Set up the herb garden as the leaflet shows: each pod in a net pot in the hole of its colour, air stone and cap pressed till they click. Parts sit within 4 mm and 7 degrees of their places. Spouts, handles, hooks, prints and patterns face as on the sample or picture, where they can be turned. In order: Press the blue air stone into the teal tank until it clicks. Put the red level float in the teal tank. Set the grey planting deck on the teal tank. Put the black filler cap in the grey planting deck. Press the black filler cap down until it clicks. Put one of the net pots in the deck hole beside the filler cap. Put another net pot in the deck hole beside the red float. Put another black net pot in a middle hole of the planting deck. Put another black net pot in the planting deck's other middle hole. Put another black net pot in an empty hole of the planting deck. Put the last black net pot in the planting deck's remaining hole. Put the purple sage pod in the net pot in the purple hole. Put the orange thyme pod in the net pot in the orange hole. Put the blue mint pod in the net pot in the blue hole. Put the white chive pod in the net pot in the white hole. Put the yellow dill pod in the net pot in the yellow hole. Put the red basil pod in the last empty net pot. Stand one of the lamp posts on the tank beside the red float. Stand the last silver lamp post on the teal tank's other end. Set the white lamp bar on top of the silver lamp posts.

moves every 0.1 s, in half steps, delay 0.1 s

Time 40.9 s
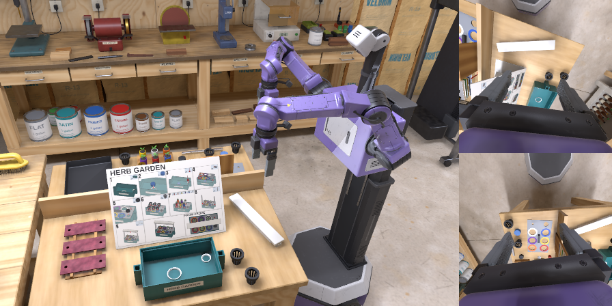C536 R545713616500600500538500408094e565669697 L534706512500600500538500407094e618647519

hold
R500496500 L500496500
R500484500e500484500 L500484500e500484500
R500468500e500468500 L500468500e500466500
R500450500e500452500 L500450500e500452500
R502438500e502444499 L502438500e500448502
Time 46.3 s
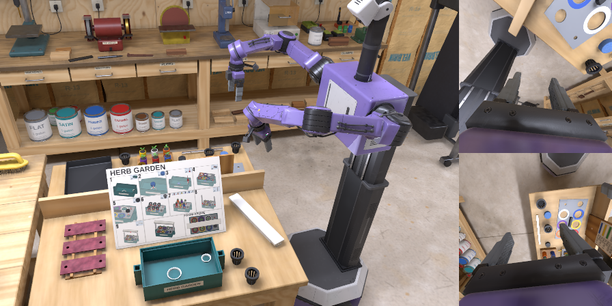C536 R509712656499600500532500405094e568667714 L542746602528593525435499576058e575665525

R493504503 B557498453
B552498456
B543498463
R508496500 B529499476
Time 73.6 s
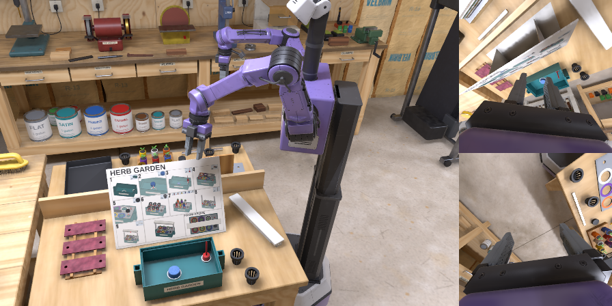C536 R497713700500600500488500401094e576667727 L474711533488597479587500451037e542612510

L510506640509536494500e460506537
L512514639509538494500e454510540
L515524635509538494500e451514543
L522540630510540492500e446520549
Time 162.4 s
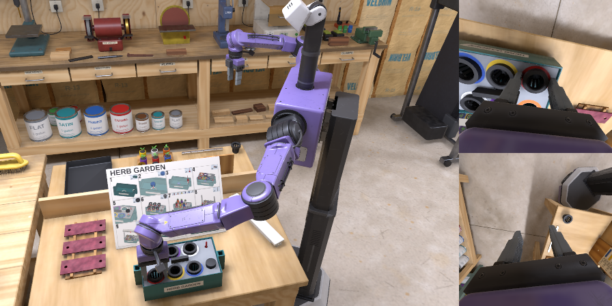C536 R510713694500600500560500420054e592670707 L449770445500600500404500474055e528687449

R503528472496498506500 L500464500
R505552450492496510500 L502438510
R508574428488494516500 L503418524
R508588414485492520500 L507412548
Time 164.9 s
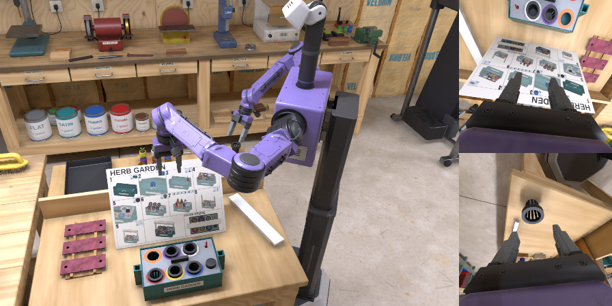C536 R513767647471591470571500430068e589677708 L455713509500600500404500473055e517666454

R500530502e488506500
R500546502
R500550500
R500544500
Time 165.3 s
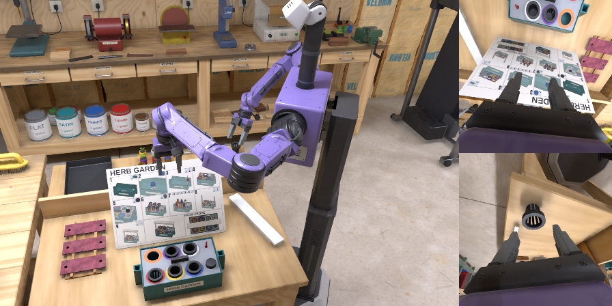C536 R513773647471591470571500430068e586678708 L455713509500600500404500474055e517666454

R502534500
hold
R502508500
hold
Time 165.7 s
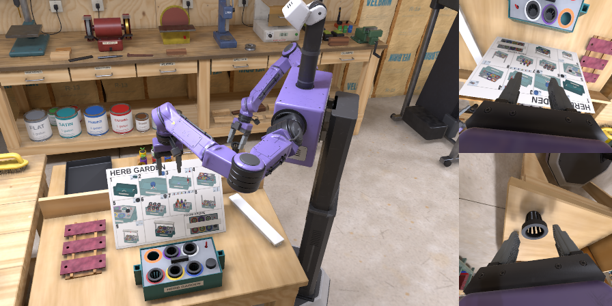C536 R513778647471591470571500430068e582679708 L455713509500600500404500474055e517666454

R500500500
hold
R500500500500502500477
R500500500
hold
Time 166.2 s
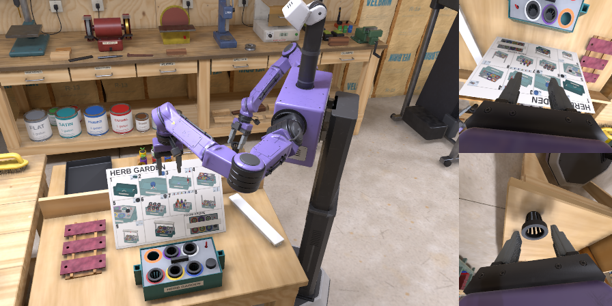C536 R514778647470591470571500430048e582679708 L455713509500600500404500474055e517666454

hold
R500496500
R500476500
R496452500
R480428499
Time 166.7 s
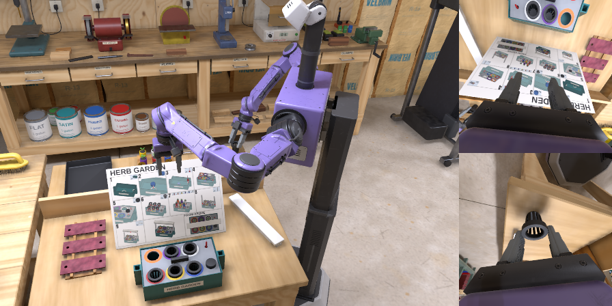C536 R513777647470591470571500429048e582679708 L455713509500600500404500474055e517666454

R460414499
R434410498
R416414498500498500500
R404418498e434464492
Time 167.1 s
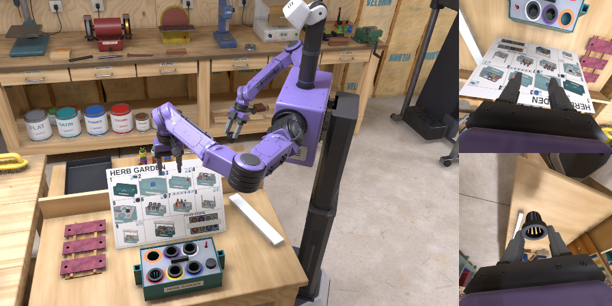C536 R506761647470591470571500429048e584676708 L455713509500600500404500474055e517666454

R400420497
R400420495
R400418497
R402418497
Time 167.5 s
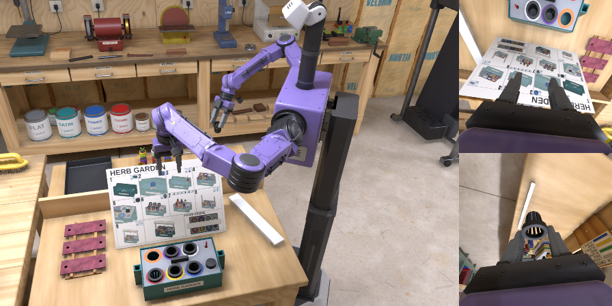C536 R488747646471591470571500430048e572668706 L455713509500600500404500474055e517666454

R400418497
R402418497e435470470
R402420497e437476468
R402420497
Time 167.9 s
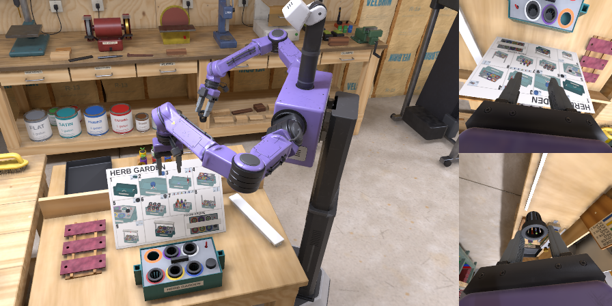C536 R472734646471591470571500430048e560661701 L455713509500600500404500474055e517666454

R402420497
R400418497
R400418497
R402420497
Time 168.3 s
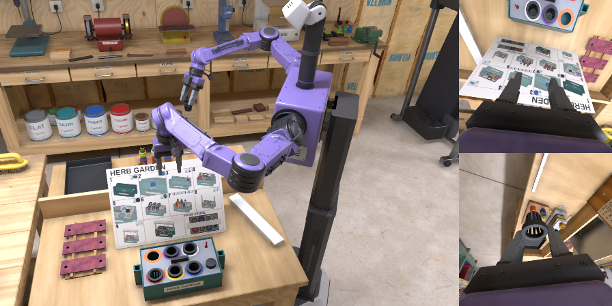C536 R452717645471591470572500430048e548657694 L455713509500600500404500474055e517666454

R402420497e430492434
R402422497500500502500e426502426
R406430500
R428464500
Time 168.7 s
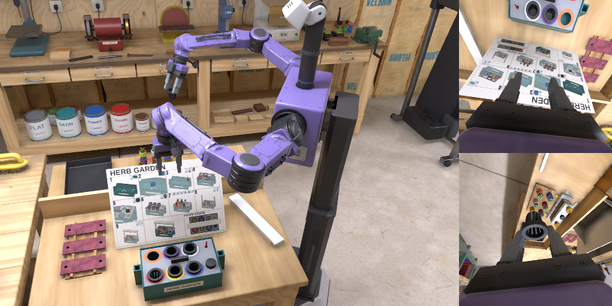C536 R435703645471591469572499430048e535655682 L455713509500600500404500474055e517666454

R454500499
R478516501
hold
hold
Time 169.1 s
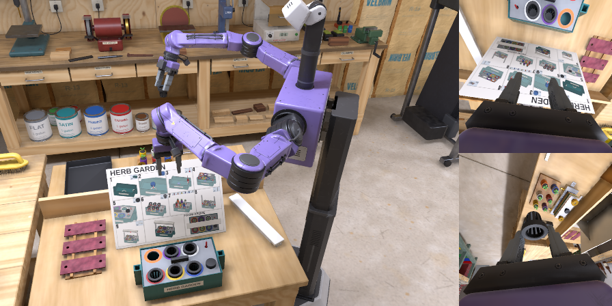C536 R427702644471591469572500430048e526657672 L454713509500600500404500474055e517666454

hold
hold
hold
B498500507
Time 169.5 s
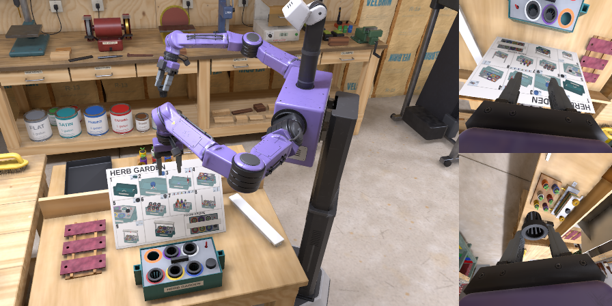C536 R427702645470590470572500430048e526657672 L455713509500600500404500474055e517666454

R500500500 B494500521
B489500537
R502496492502498500500 L506498494 B485499550
B482499561
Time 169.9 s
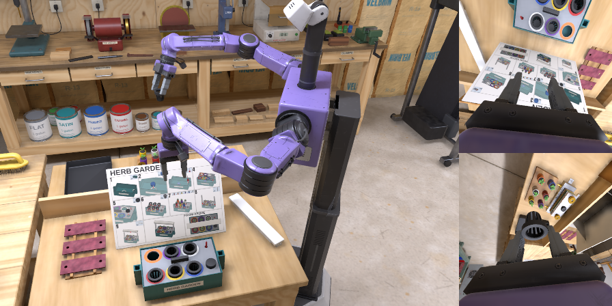C536 R424702633473590467577500436048e523657668 L462713500500600499406500467055e525666450

R503498492 L505500495 B479499569
L502500498 B478499572
R502500500 B478499574
B478499572
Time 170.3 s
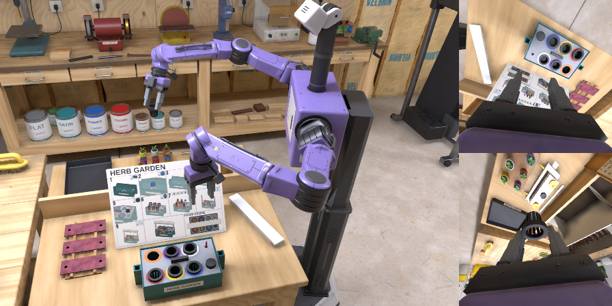C536 R424702596480591463588500453048e514657652 L489714474500600500415500448055e559667439

B480499567
B482499559
R498500504 B486499548
B490499534
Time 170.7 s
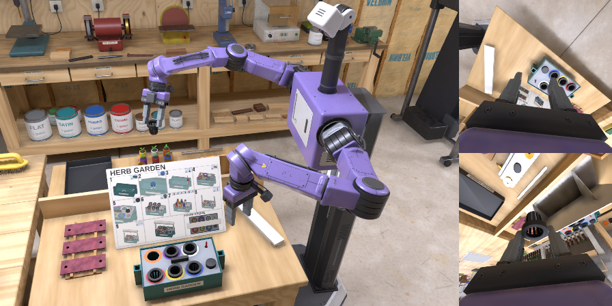C536 R430702566487591460595501469048e507657634 L514713457500600500425500434055e594667434

R496502507 L495500504 B494500518
B499500508
R496502507 L493500503 B504500512
R496502502498500499500 B509500528
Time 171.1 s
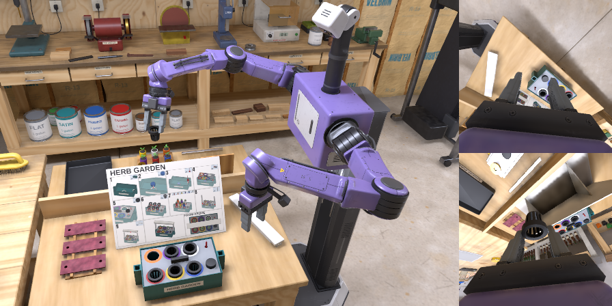C536 R433702555489591459597501476048e506657628 L525713452500600500430500429055e606667435

R499502494 L499502497 B514500544
B518501557
L503502492 B521501566
R501500496 B522501572
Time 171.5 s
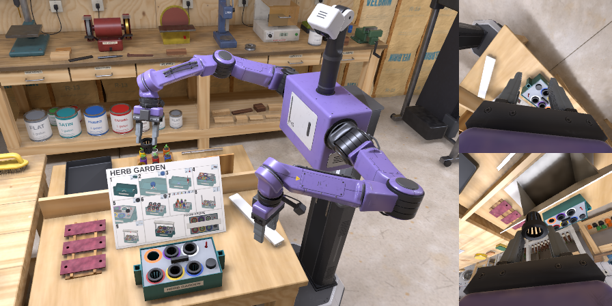C536 R431702529496590457599500490048e495657615 L536713440500600500440500420055e617666434

B523501573
R501498501 B522501572
B521501566
B518501557
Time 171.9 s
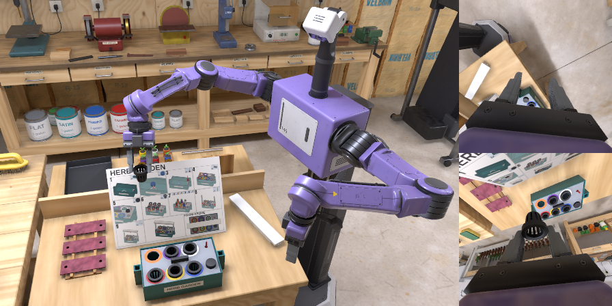C536 R434702494504590458600500508048e479657587 L553713426500600500456500410055e636667436

B514501545
B509500530
R498498508 L499498506 B505500513
R496498509 L497496507
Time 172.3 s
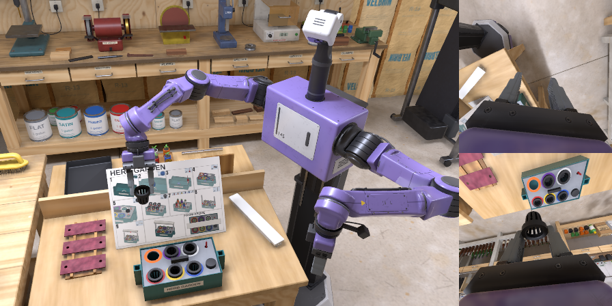C536 R441702468510591459597500522048e472657567 L569714417500600500469500405055e649667439

hold
hold
hold
R502500499
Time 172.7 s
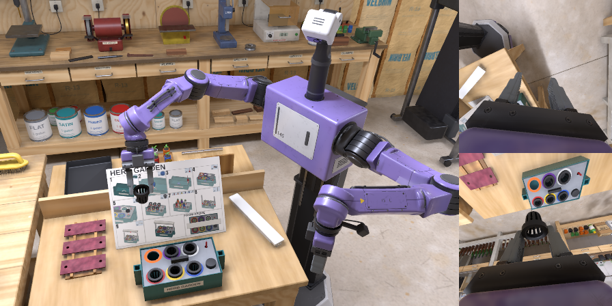C536 R440702469510590458597500522048e472657567 L568713418500600500469500405055e649666439

hold
hold
hold
hold
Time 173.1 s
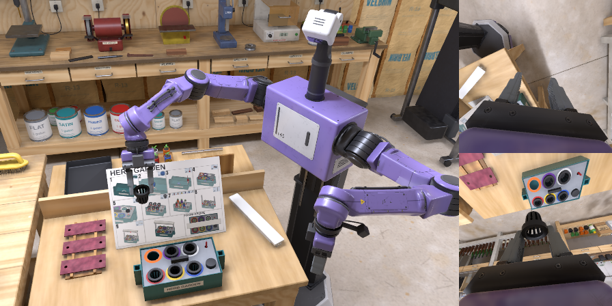C536 R440702469509590459597500522048e472657567 L568713418500600500469500405055e649666439

hold
hold
B500500507
B500500518
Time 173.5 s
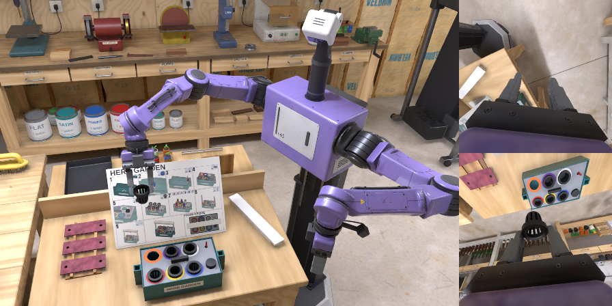C536 R440702469509591459597500522048e472657567 L568713418500600500469500405055e649666439

B500500526
B500500521
hold
hold
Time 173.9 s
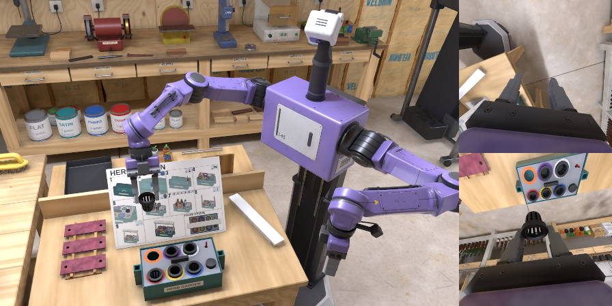C536 R446702460512591459596500528048e472657560 L577713417500600500475500403055e656666443

hold
hold
hold
hold
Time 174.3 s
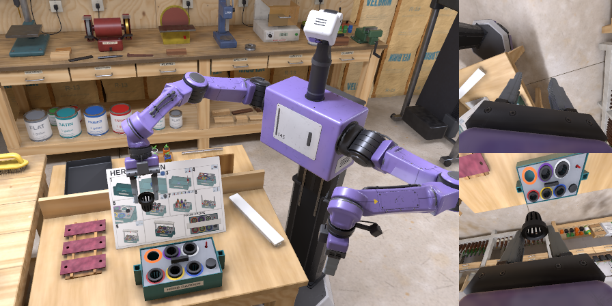C536 R445702461512590459596500528048e472657560 L576713417500600500475500403055e656666443

hold
hold
hold
R499520503
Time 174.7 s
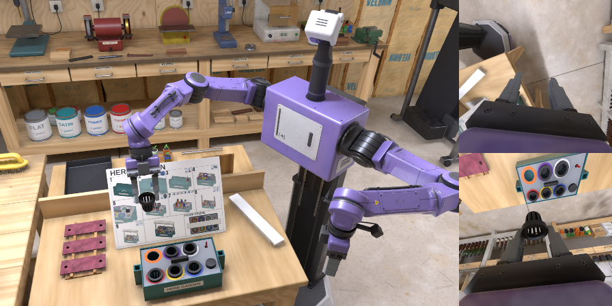C536 R445702460512591459596500528048e471657560 L576713417500600500475500403055e656666443

R499542503
R499574503
R497594506500502500500
R498610508
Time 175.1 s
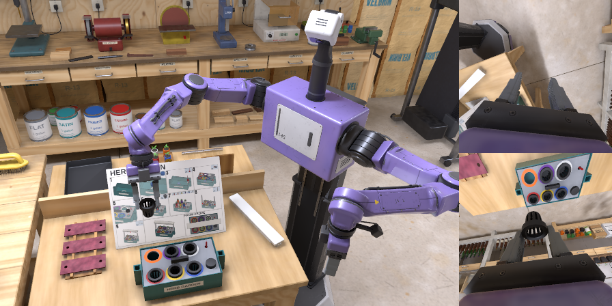C536 R445708461512590459596500528048e471659561 L576713417500600500475500403055e656666443

R498614508
R498616508e489554501
R498614505e494556501
R498612505500502500500e496558497
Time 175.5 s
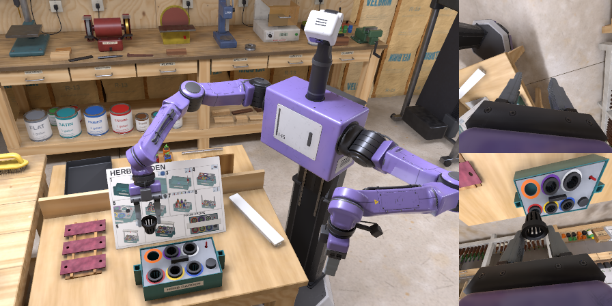C536 R445731462512591459596500527048e468667562 L576713417500600500475500403055e656666443

R498602505
R498582505
R499556503
R500532500
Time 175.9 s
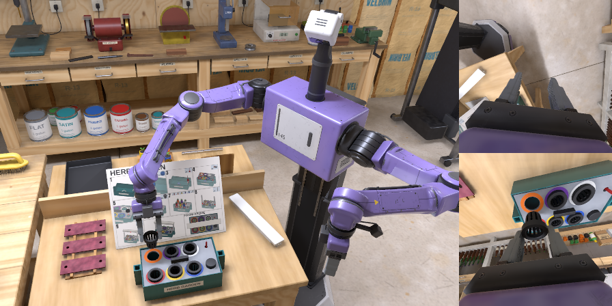C536 R444748463512591459596500526048e468676561 L576713417500600500475500403055e656666443

R502516499
hold
hold
hold
